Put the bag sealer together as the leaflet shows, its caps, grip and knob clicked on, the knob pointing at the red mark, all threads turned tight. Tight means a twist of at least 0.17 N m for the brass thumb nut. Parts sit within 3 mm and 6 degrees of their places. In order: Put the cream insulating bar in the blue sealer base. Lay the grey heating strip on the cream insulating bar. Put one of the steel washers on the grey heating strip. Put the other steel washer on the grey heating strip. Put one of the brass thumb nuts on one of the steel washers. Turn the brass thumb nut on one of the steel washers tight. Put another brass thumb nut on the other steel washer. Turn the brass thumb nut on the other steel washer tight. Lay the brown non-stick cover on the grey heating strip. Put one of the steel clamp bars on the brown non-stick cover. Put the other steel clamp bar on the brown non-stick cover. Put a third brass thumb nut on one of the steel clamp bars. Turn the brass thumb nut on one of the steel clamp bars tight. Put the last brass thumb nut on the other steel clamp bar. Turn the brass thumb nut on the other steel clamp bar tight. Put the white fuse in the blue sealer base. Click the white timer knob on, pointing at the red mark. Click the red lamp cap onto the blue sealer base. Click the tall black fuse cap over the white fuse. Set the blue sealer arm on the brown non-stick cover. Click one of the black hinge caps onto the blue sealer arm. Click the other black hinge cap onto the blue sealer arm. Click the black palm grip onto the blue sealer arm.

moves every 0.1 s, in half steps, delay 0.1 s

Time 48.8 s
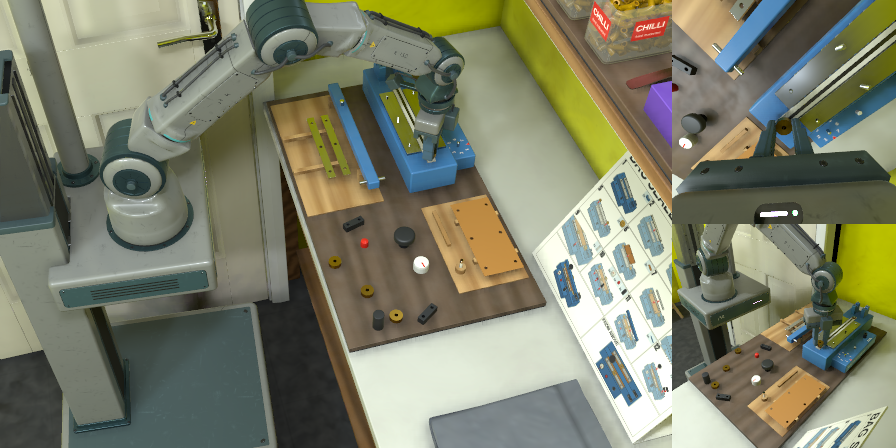C550 R549827573499600500544500590022e481723537

R500500500498614501500
R500500500500614500500
R500500500500614500500
R500500500500614500500
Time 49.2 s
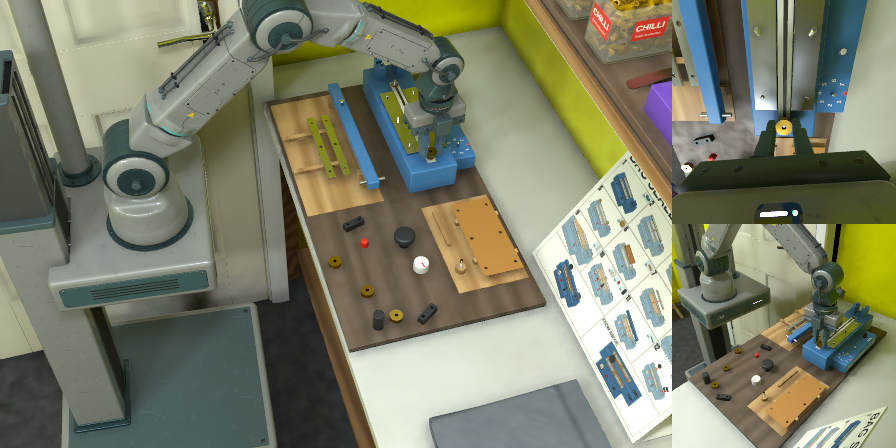C550 R549827573499600500596501528022e479722544

R500500500500614500500e493500530
R500500500498614501500
R500500500500612500500
R500500500500594500500
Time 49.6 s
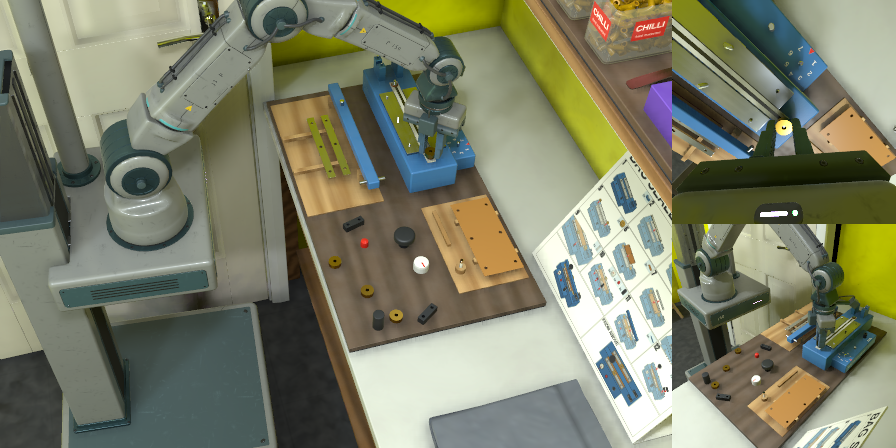C550 R549827573499600500586501449022e477722551

R500500500500570500500
R500500500500540500500
hold
hold
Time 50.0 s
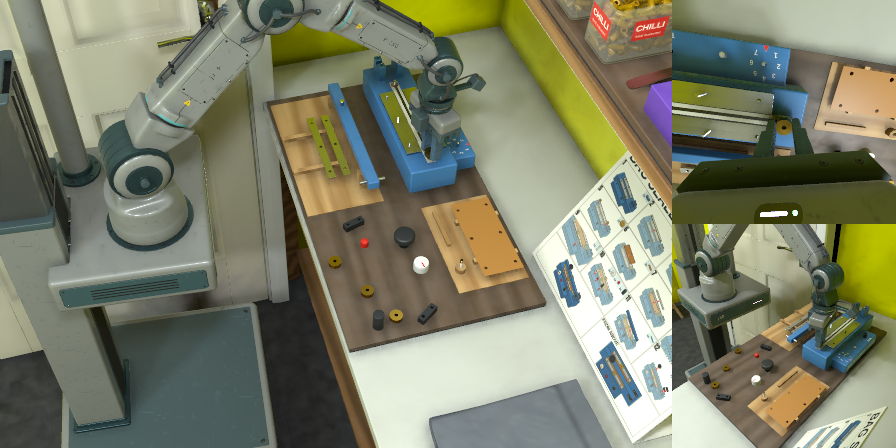C550 R549827573499600500548501412022e476722555

hold
R500500500500500500510
R500500500500500500506
hold
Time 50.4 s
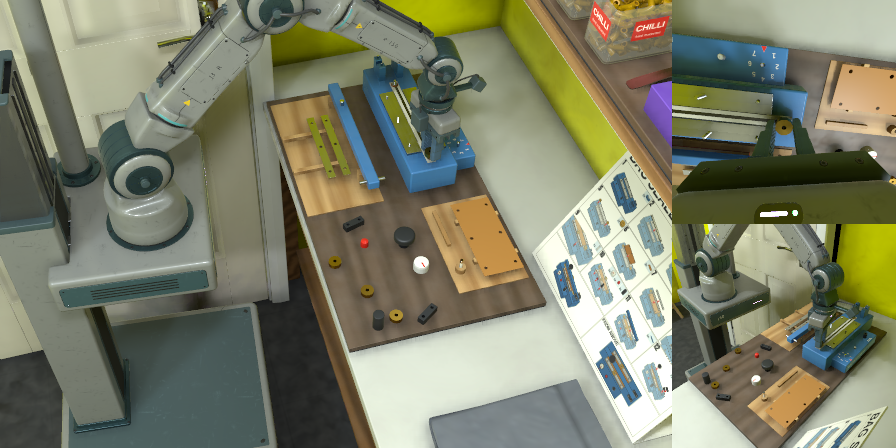C550 R549827573499600500547501412029e476722555

hold
R500500500500480500500
R500500500500448500500
R500500500500418500500e509498470
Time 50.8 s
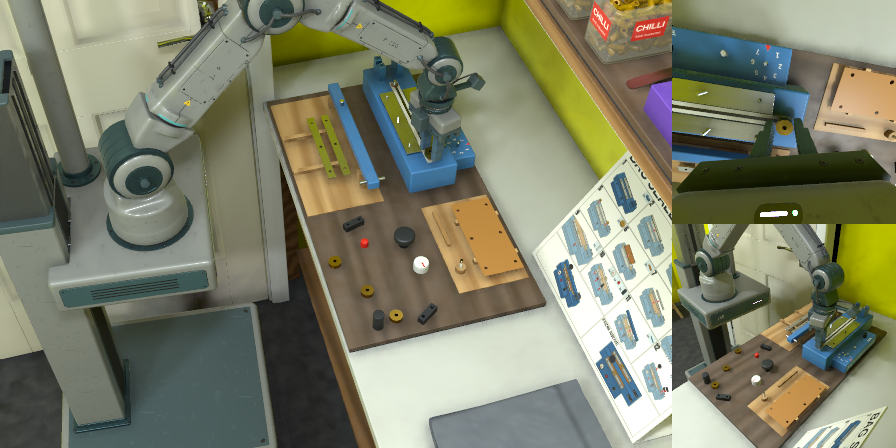C550 R549827573499600500556501417028e476722555

R499500498500398500500
R499500498500388500500
R498500501500386500500
R498500501500386500500
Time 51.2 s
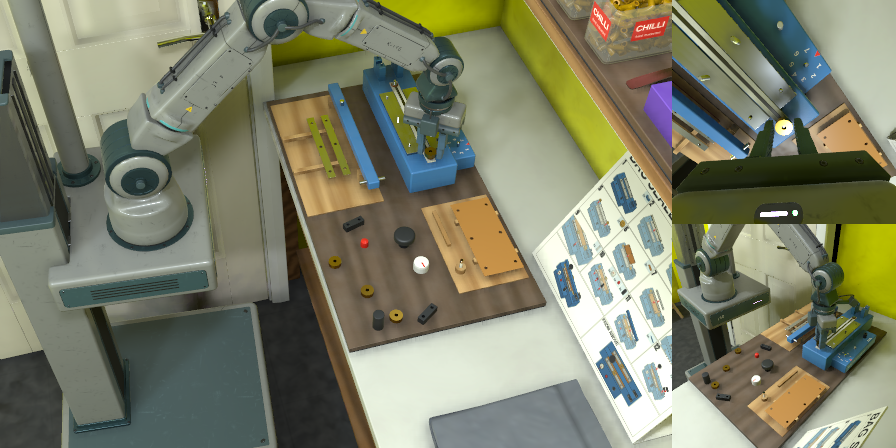C550 R549827573499600500597501476028e478722549

R500500500500386500500
R500500500500386500500
R500500500501386502500e513506462
R499500498501386502500
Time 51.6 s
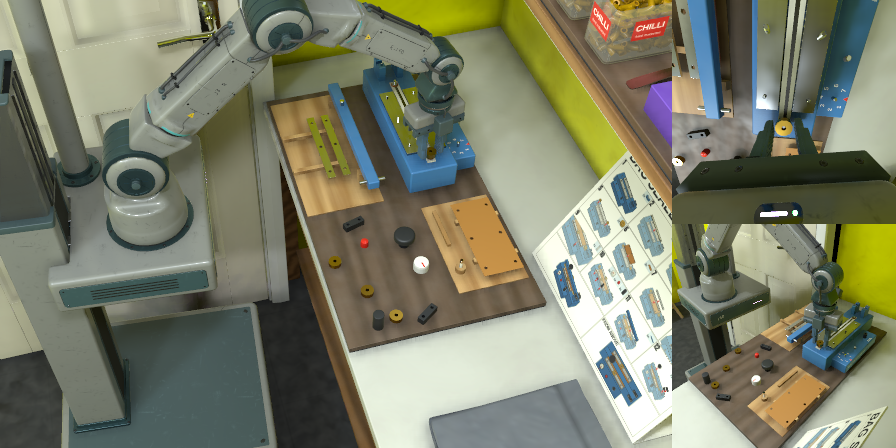C550 R549827573500600500583500555028e480722543

R501500497500386500500
R500500500500386500500
R498500501500386500500e513512464
R500500500500386500500
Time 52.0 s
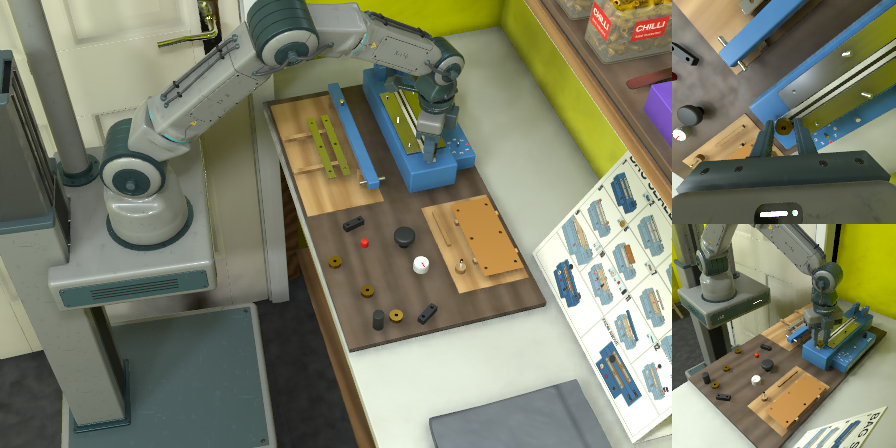C550 R549827573499600500516500599028e482723536

R502500499500386500500
R500498500500386500500
R500500500500386500500
R500500500500386500500e515518463
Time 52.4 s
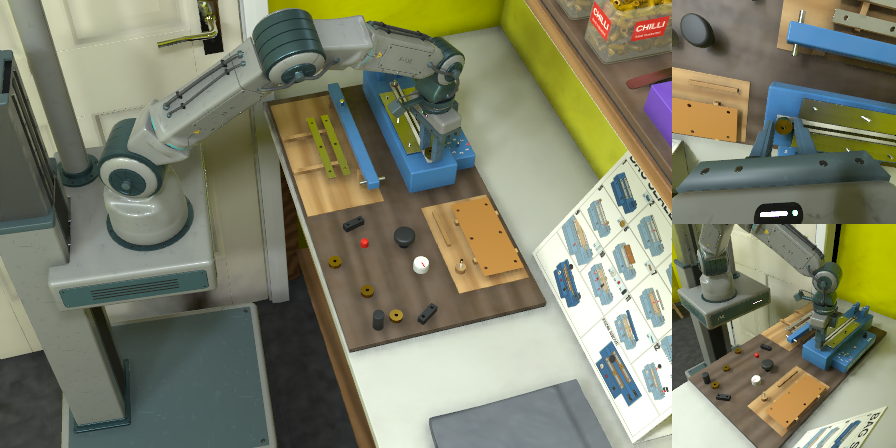C550 R549827573499600500447500585028e485726528

R500500500500386500500
R501500497500386500500
R500500500500386500500
R500500500500386500500
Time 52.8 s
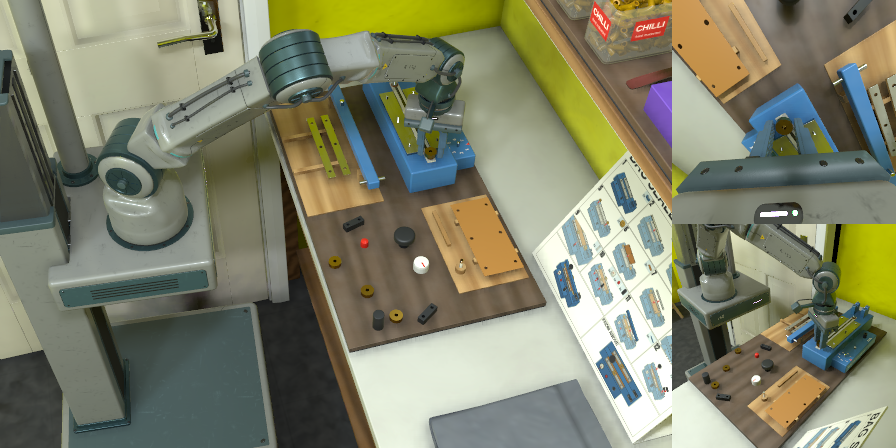C550 R549826572500600500400500508028e488730521

R500500500500386500500e515528468
R499500498500386500500
R500500500500386500500
R501500502500396500500
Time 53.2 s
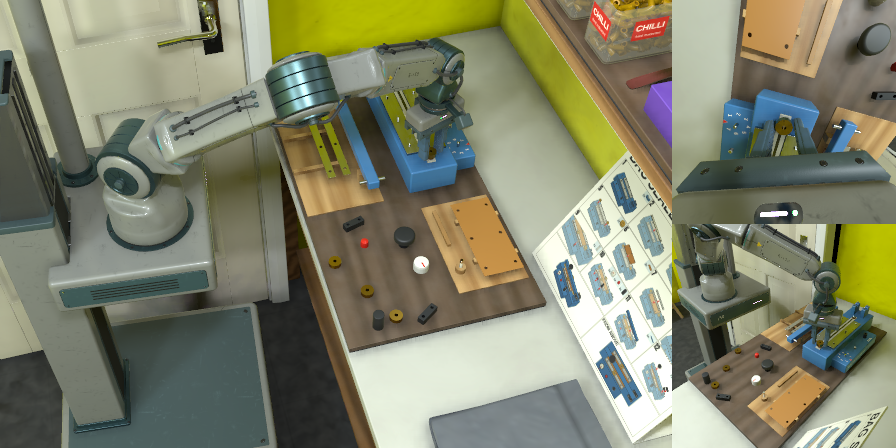C550 R549826572499600500427500432028e490735515

R500500500500416500500
R500500500500446500500e508518485
R499500498500476500500
R500500500500494500500
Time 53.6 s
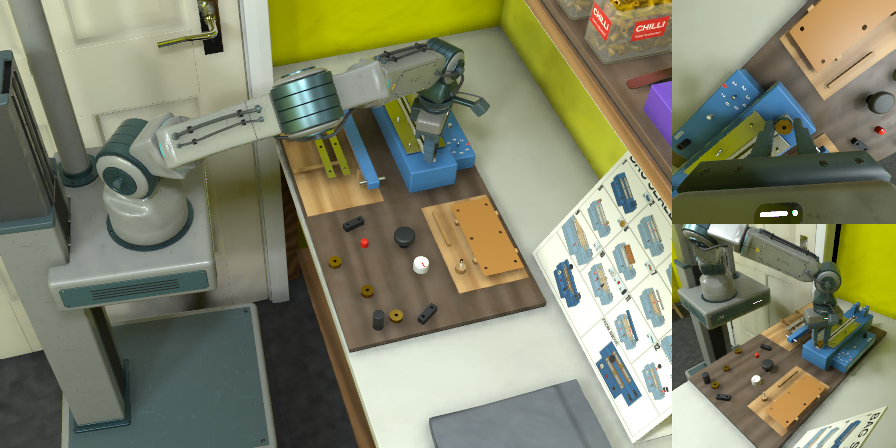C550 R549826572500600500470500404028e492739511

hold
hold
R500500500500500500472
hold
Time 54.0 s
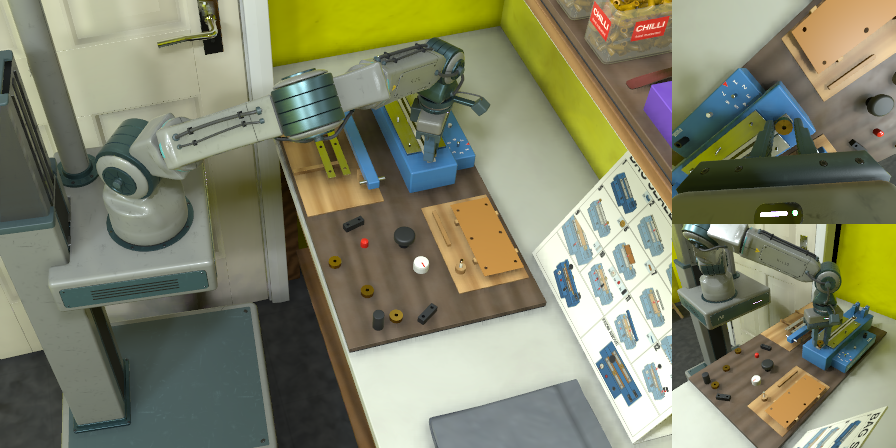C550 R549826572500600500471500404028e492740510

hold
hold
R500500500500518500500
R500500500500552500500
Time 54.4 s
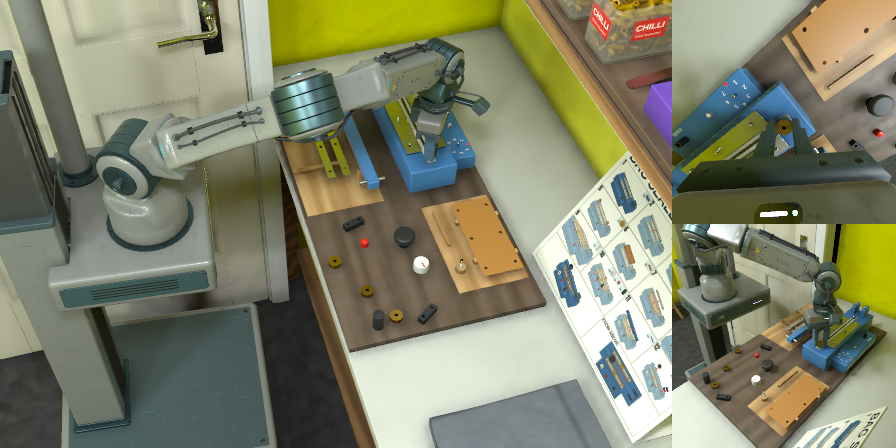C550 R549826572500600500470500404022e492740510

R500500500500584500500
R500502500500602500500
R501502502500610500500e490476527
R501502502500614500500
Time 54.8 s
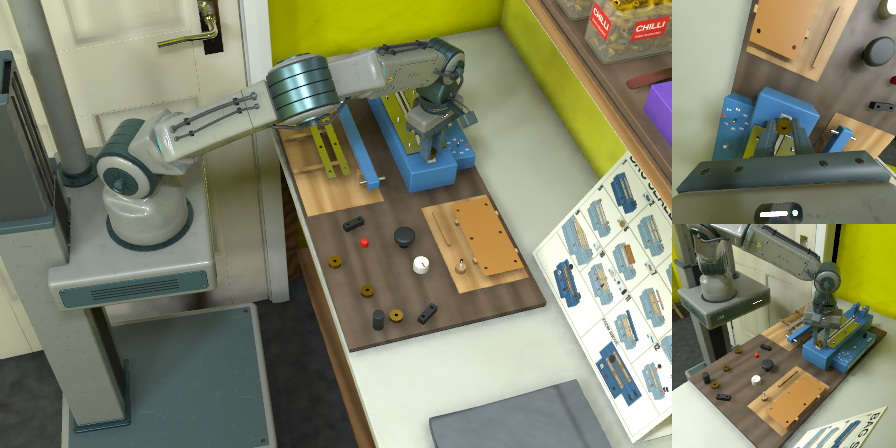C550 R549826572499600500421500439022e491735514

R501502502500614500500
R501502502500614500500
R501502502500614500500e489482531
R501502502500614500500
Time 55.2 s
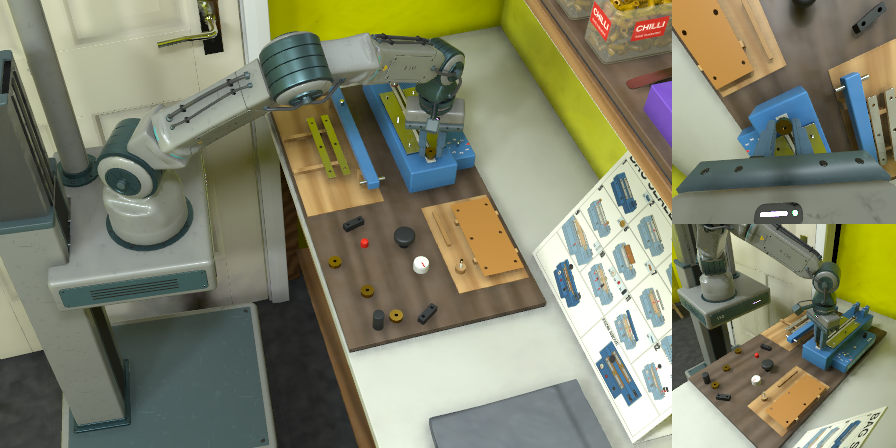C550 R549826572499600500401499517022e488730521

R501502502500614500500
R501502502500616500500
R501502502498616501500e490486533
R501502502498614501500
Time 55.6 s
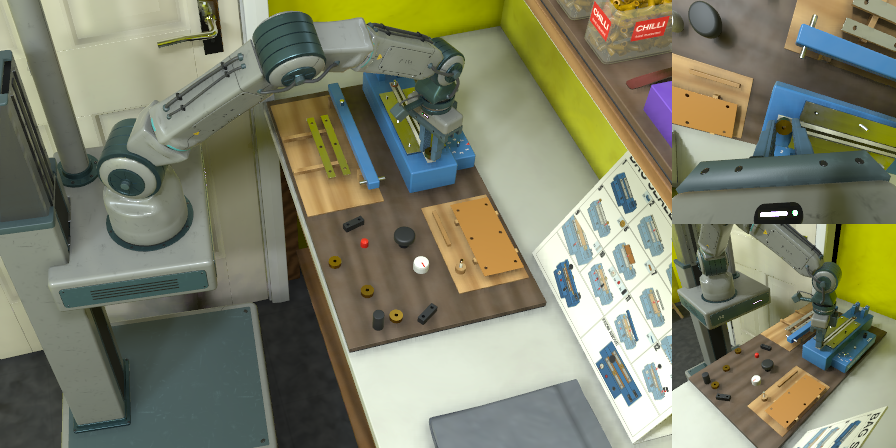C550 R549827572499600500446499584022e485726527

R501502502500614500500
R501502502499614498500
R501502502499614498500
R501502502500614500500
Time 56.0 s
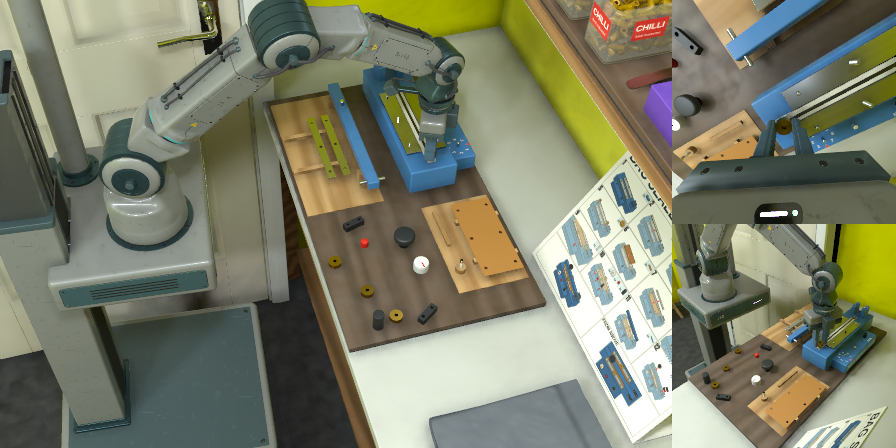C550 R549827572499600500525500597022e483724534

R501502502500614500500e490496528
R501502502500614500500
R500502500500614500500
R500502500500614500500
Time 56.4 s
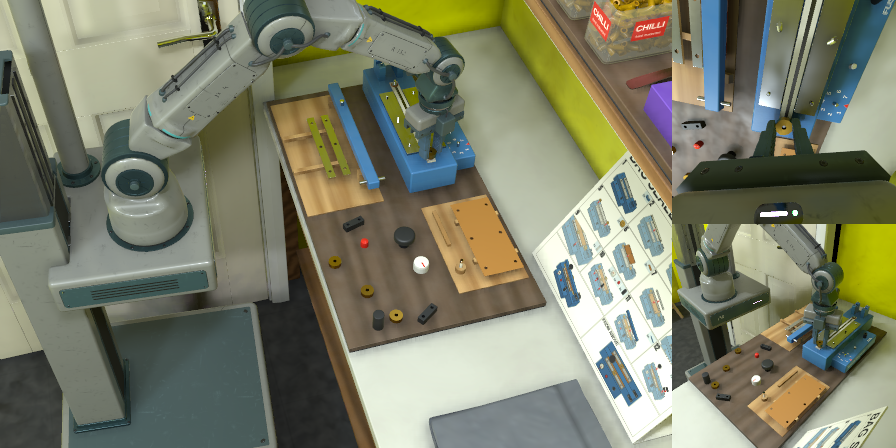C550 R549827573499600500588501547022e480722541

R500502500500614500500
R500502500500614500500
R500502500498614501500e493500530
R500502500498614501500
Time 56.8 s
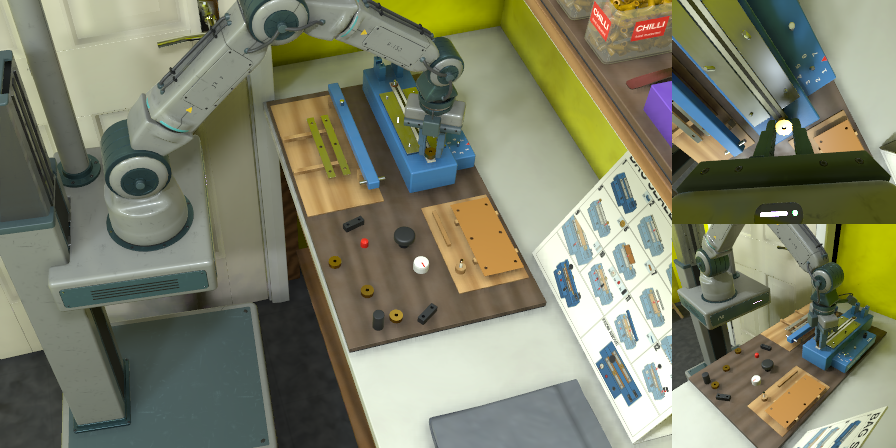C550 R549827573499600501594501467022e478722548

R500502500500604500500
R500502500500584500500
R500502500500556500500
hold
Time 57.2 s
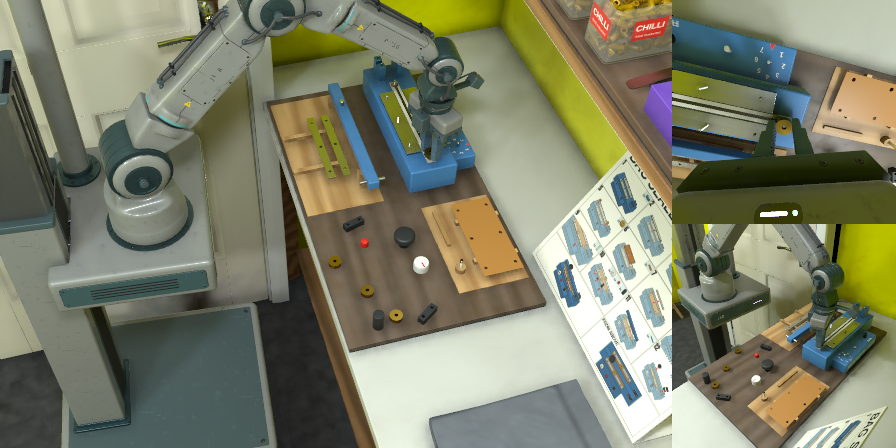C550 R549827573499600500553501415022e477722554

R500502500500506500500
hold
hold
R500502500500500500510
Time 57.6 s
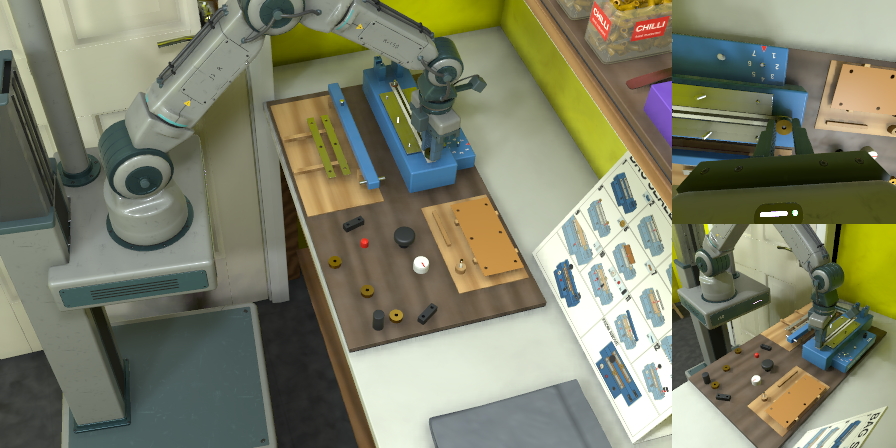C550 R549827573499600500547501412022e476722555

R500502500500500500506
hold
R500498500500498500500
R500498500500480500500
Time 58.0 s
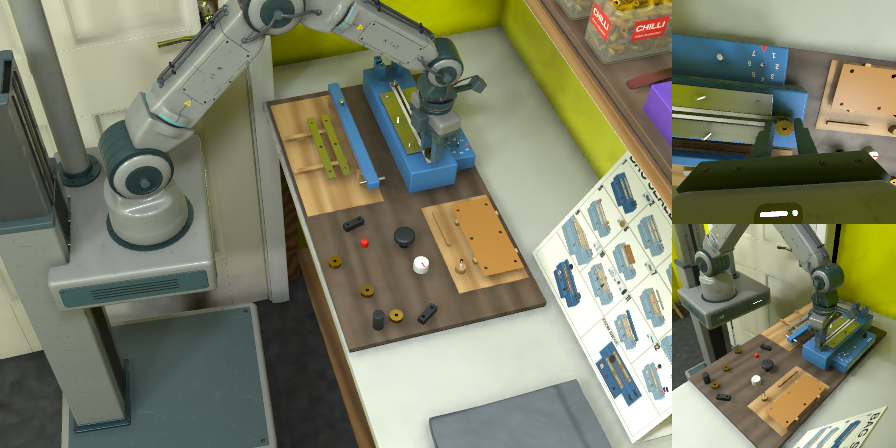C550 R549827573499600500547501412028e476722555

R500498500500448500500
R500500500500418500500
R500500500500398500500
R500500500500388500500e511500463
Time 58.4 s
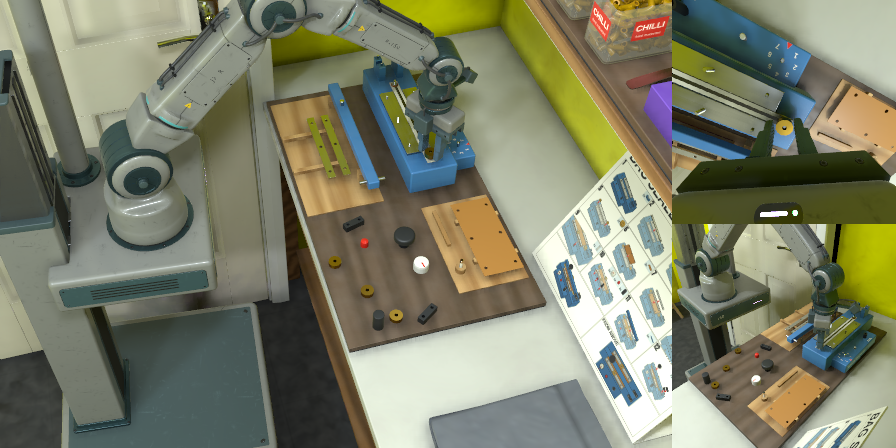C550 R549827573499600500579501439028e477722553

R500500500500386500500
R499500498500386500500
R498500501500386500500
R500500500500386500500
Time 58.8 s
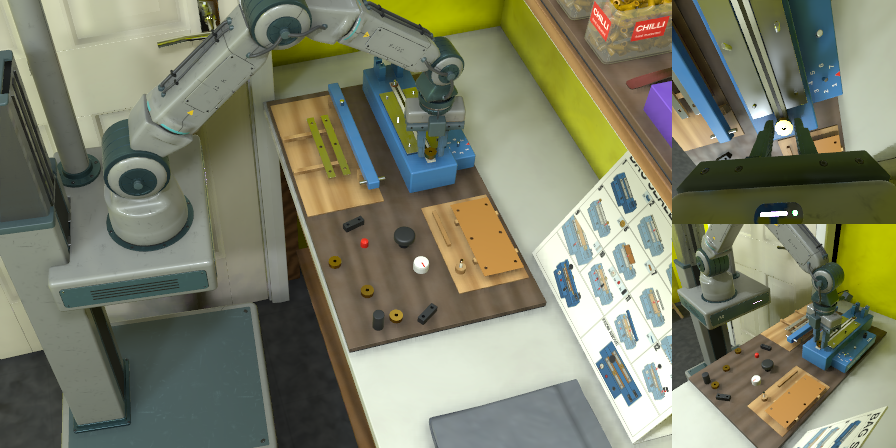C550 R549827573499600500599501517028e479722546

R500500500501386502500
R500500500501386502500e515508462
R500500500500386500500
R499500498500386500500
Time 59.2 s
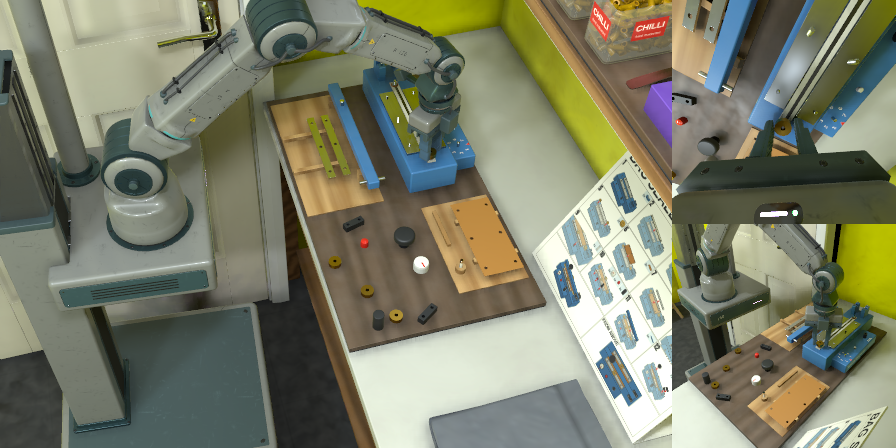C550 R549827573499600500555501584028e481723539

R500500500500386500500
R500500500501386502500
R499500498501386502500
R502500499500386500500e515516462
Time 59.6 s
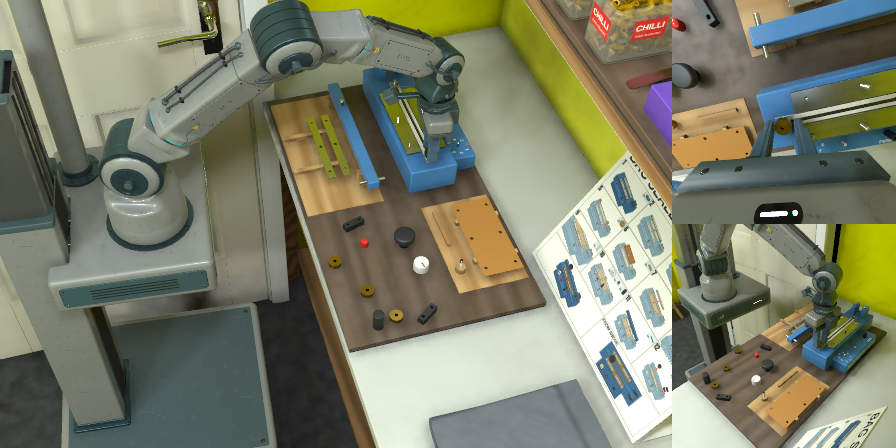C550 R549827573499600500475500597028e484725532

R500500500500386500500
R500500500500386500500
R500500500500386500500
R502500499500386500500
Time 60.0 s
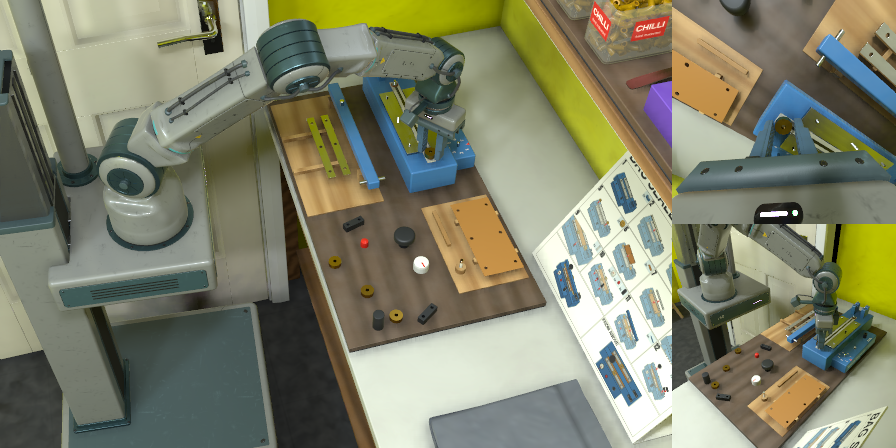C550 R549827573499600500412499548028e487728525

R501500497500386500500e515526463
R500500500500386500500
R500500500500386500500
R500500500500386500500
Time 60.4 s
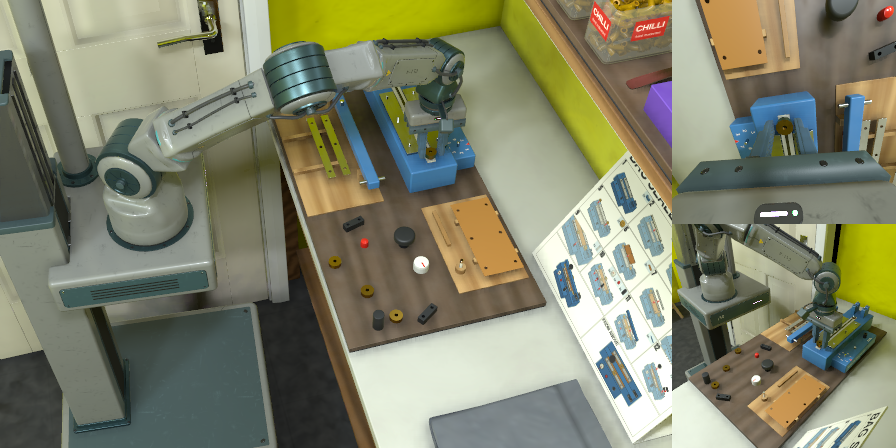C550 R549827572500600500405500468028e489733518

R500500500501386502500
R500500500501396502500e514528472
R500500500500416500500
R498502501500444500500
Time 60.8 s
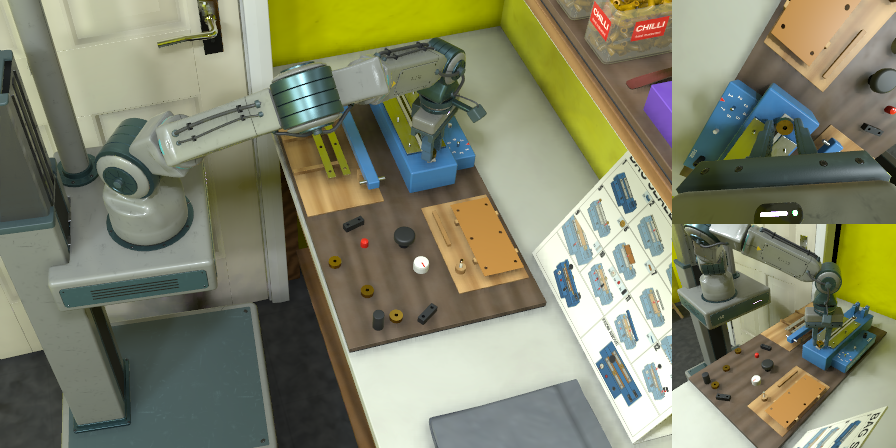C550 R549826572499600500448500414028e492738512

R498500501500474500500
R500500500
hold
hold
R500500500500502500472
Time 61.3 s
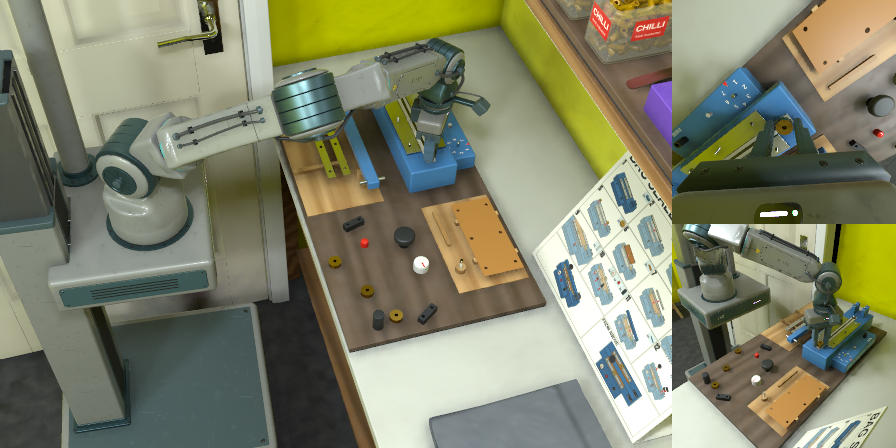C550 R549827572499600500472500404028e493739511

hold
R500500500500500500500
hold
R500500500500518500500
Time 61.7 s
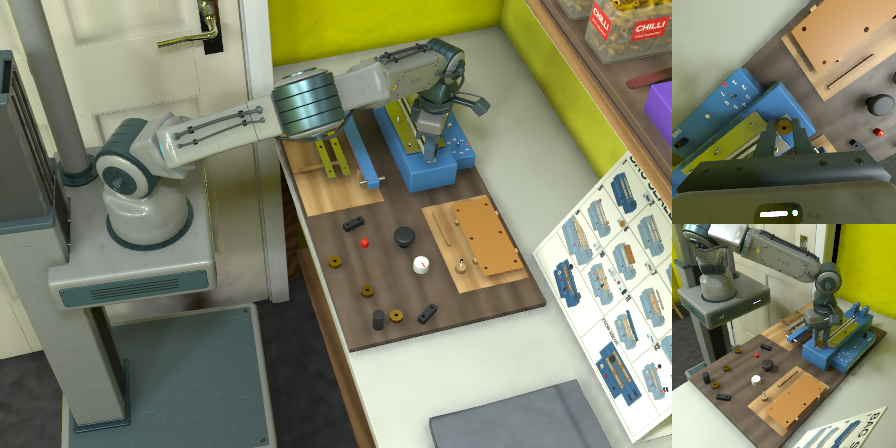C550 R549827572499600500471500404022e493739511

R500500500500552500500
R500500500500582500500e490482516
R500500500500602500500
R500500500499610498500
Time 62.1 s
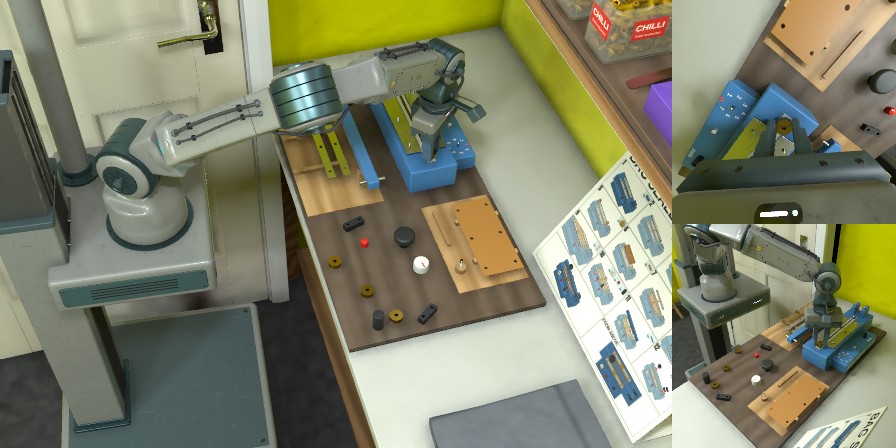C550 R549827572499600500442499419022e492737513

R501500502499614498500
R501500502500614500500e488478527
R501500502500614500500
R501500502500614500500
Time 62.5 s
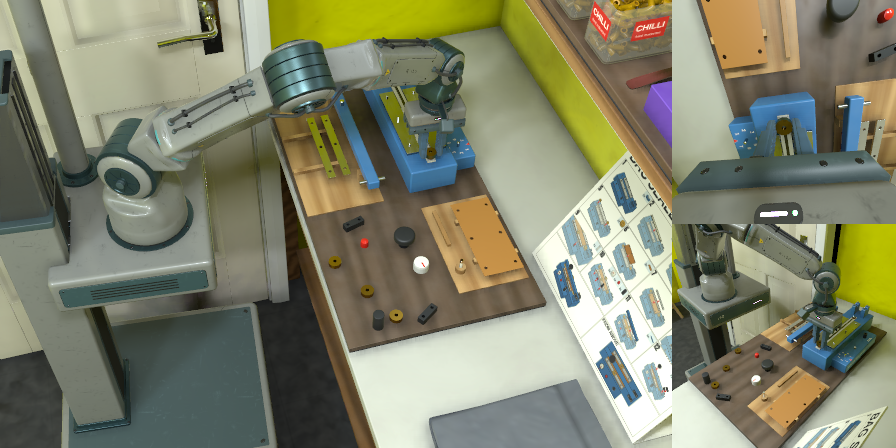C550 R549827572499600500401499486022e489732519

R501502502500614500500
R501502502500614500500e489484531
R501502502500616500500
R501502502500616500500
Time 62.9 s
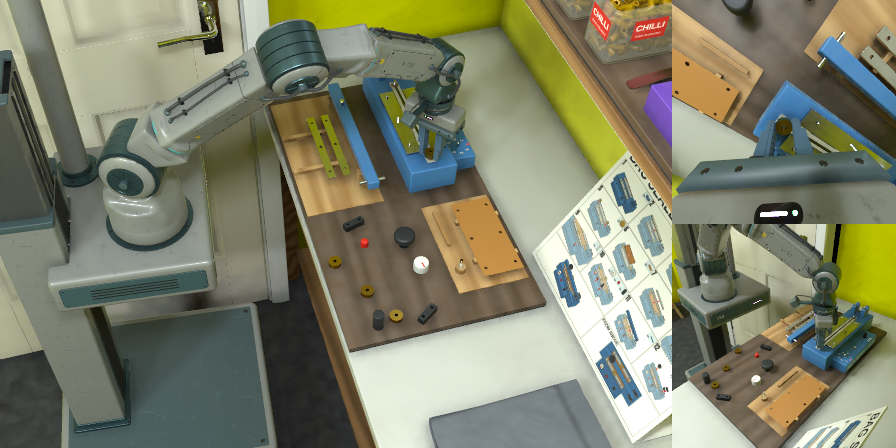C550 R549827572499600500423499563022e486728525

R501502502500614500500
R501502502500614500500
R501502502500614500500e491490530
R501502502500614500500
